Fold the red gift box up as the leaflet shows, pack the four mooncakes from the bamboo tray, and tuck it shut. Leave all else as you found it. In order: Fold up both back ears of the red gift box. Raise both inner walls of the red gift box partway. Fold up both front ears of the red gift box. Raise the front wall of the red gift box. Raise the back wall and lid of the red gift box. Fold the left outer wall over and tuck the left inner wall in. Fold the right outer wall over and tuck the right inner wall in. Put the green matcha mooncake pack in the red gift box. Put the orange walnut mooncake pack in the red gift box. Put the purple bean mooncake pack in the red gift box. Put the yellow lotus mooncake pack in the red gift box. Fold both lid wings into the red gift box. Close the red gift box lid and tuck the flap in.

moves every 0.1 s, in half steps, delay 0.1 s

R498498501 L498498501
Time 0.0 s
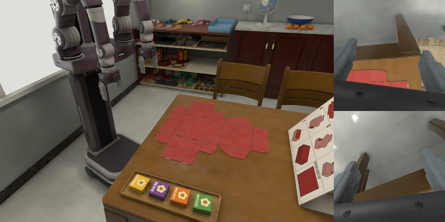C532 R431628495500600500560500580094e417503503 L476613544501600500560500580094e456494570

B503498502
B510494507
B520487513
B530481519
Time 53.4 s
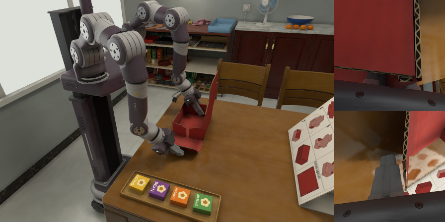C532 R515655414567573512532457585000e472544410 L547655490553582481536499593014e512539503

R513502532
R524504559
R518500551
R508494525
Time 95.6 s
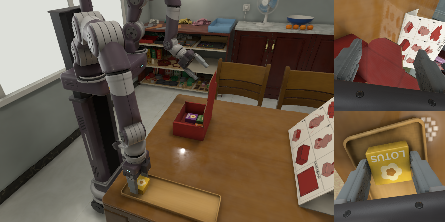C532 R475656376500600500543500590057e460535400 L547609517569557455553418478080e504508543

R499498503500500500497
hold
R498498501500500500497
hold
R498492501500500500497
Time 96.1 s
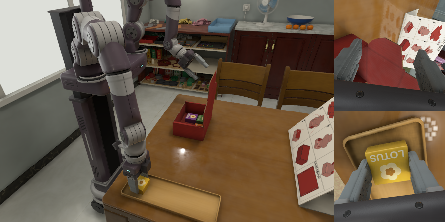C532 R475656376500600500543500590055e460535400 L547609517569557455553418478080e504508543

R499468503500500500497
R501438504499500498497
R509424518500500500497
R519426537500500500497
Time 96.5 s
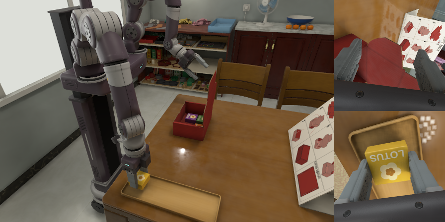C532 R475648377500600500543500590055e459529402 L547609516569557455553418478080e504508543

R537446560500498500497
R549468579501498502497
R555480588501496502497
R556482590502494499497
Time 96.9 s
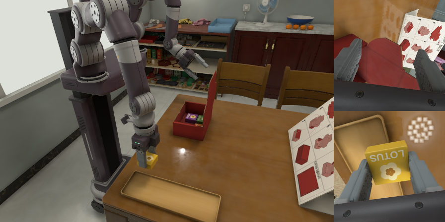C532 R484638390499600499542501591055e463518412 L547609517569557455553418478080e504508543

R556480590502494499497
R554480591502494499497
R554482591502494499497
R554484591502494499497
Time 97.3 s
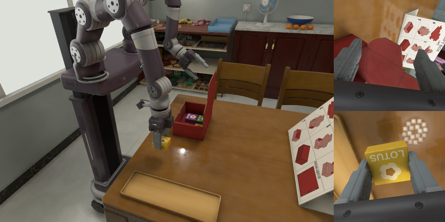C532 R496634409499600500538501592055e471514425 L547609517569557455553418478080e504508543

R552488591502494499497
R551490594502494499497
R550492596501496497497
R546496598501498497497
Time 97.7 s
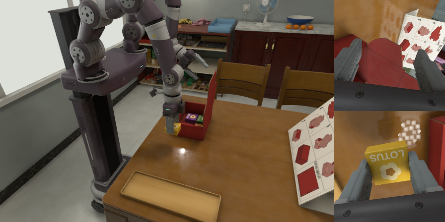C532 R509632432500600500534501594055e478512442 L547609517569557455553418478080e504508543

R543500597502498499497
R542500599502500499497
R541500598502500499497
R539500592502500499497
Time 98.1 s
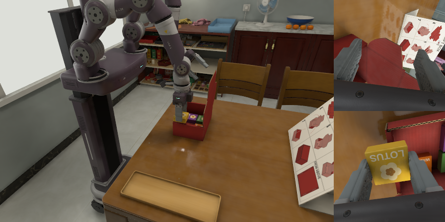C532 R519632452500600500534500594055e483514455 L547609517569557455553418478080e504508543

R530500574502502499500
R521500552
R510498526
R503498507500500500497
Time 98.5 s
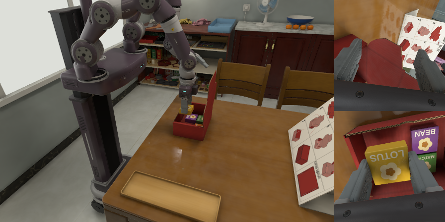C532 R523632464500600500535500594055e485516462 L547609517569557455553418478080e504508543

R498500501500500500497
hold
R497502499500500500497
R494522491500500500497
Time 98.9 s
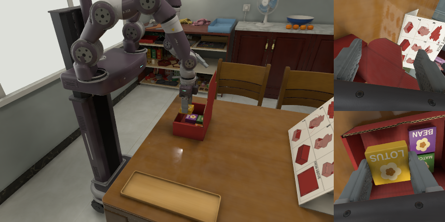C532 R524632464500600500535500594055e485516462 L547609517569557455553418478080e504508543

R491544484502500499497
R495558487502500499497
R498562494500500500497
R497560499499500498497
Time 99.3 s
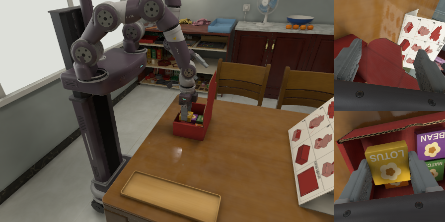C532 R523643462499600501535500594055e489523461 L547609517569557455553418478080e504508543

R498556501
R502542499
R507528497
R511520496
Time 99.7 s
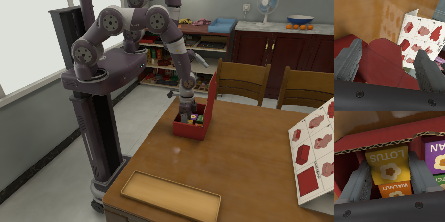C532 R524654462500600500535500594055e494534461 L547609517569557455553418478080e504508543

R509518494500500500511
R505510496
R500496500
R494464502
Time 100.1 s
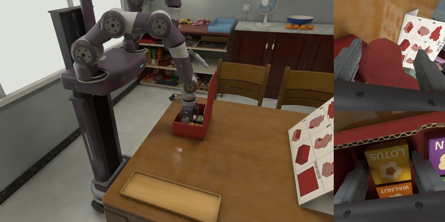C532 R525657461500600500535500594066e495537460 L547609517569557455553418478080e504508543

R490434502
R488414503
R487406501500498500496
R485414489500494500500
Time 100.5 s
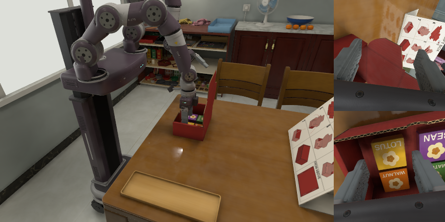C532 R524643462501600500535499594066e491526461 L547609517569557455553418478080e504508543

R483428474501486497500
R480448461500476494497e471450475 Le498500501
R477464449498468490500e474458472 L498496494502500499504e496500501
R475470443496464489497 L502482478502498495500
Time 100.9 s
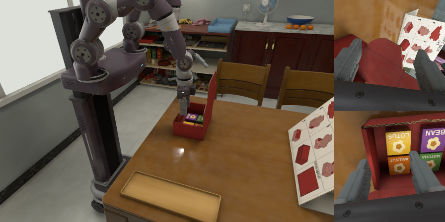C532 R520628454506600500518498598059e481511456 L547609517569557455553418478084e504507543

R476472441494464490500 L504466455504496490504
R479474442492466490497 L504454436505492485500
R484476444491466489500 L507448426501490482504
R491480456490466485497 L509454421496488480500
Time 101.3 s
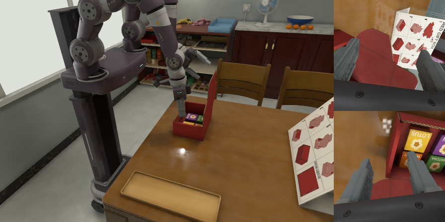C532 R516623443513599498495502600053e476506451 L549602506576552460547414478092e498504534

R494486470487468484500 L510464418493488481500
R497488477486470482497 L507480422495492487500
R499486477484470483500e466498496 L506494424499496492500e494508468
R499488477483470483497 L506502424500496494500e492520443
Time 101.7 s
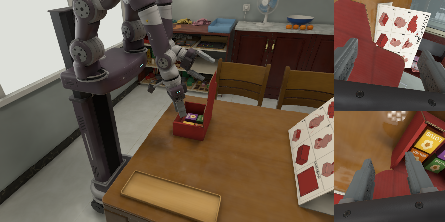C532 R516620436526596494473514595047e471503448 L551596489583541464538409484092e491504520

R499488477483470483500 L505506427500494494500
R500488474481470484497 L505504438500494494500
R501490476481472486500 L503506454
R499490481483478490497 L501502476499498498500
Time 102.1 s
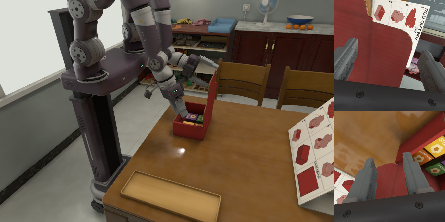C532 R516618431540591488455530584041e466502447 L553597474586538467535408486092e490509509

R499492487484482491500
R500492485484484491497
R502492484484482491500
R505490485478478489497
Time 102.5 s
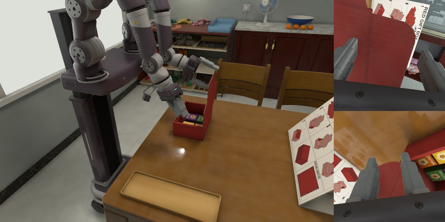C532 R516616427549586484445545570035e463503445 L553597472587537468535407486092e489510506

R508488482481472490500
R510490481489470494500
R514490481498468494500
R517490484504464494500
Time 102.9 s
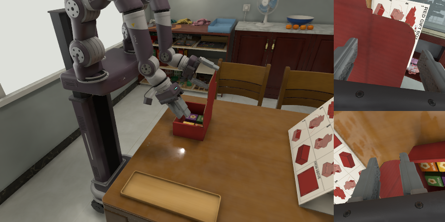C532 R518615423556582486436554554032e463503443 L553597472587537467535407486092e489510506

R517492484506464493500
R518492486506464489497
R519492488505464485497
R518492491504464483500
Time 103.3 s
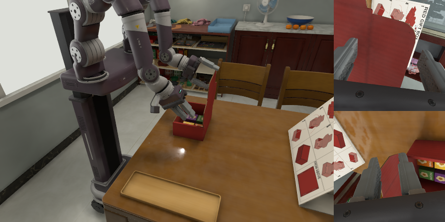C532 R523613419563578505427556538029e464504433 L553597472587538467535407486092e489510506

R512494493501474487500
R504496499
hold
hold
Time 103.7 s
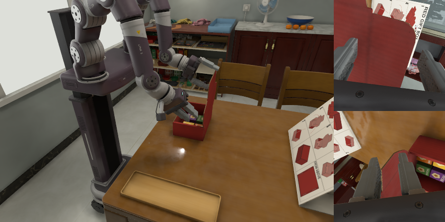C532 R525613418566573516426561528029e465507426 L553597472587538468535407486092e489510506

hold
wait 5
L499498503
R501498504
hold
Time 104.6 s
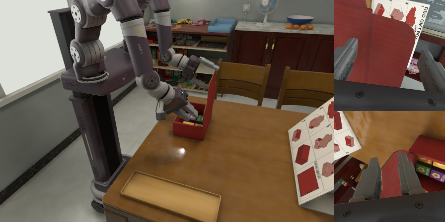C532 R525613418566573515426561528029e465506426 L553597472587538468535407486092e489510506

R499498503
L499498503
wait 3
L503516501
L503530501
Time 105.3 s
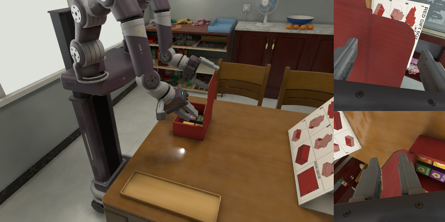C532 R525612418566573515426561528029e465507426 L553599472587538468535407486092e490511506

L490526506
L477512512
L467508515
L467510515
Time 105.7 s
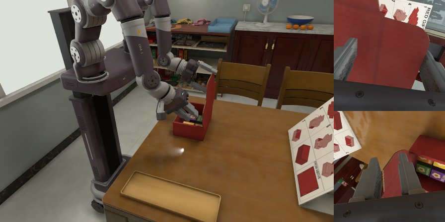C532 R525613418566573515426561528029e465506426 L551602473587537467534407487093e490514504

L473512513
L477516513
L481520512
L481526512
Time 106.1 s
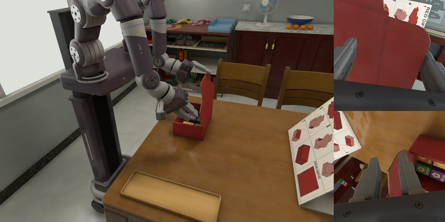C532 R525612418566573515426561528029e465507426 L545603475588535467533406488094e488515502

L476536514
L472546516
L476548514
L477544513
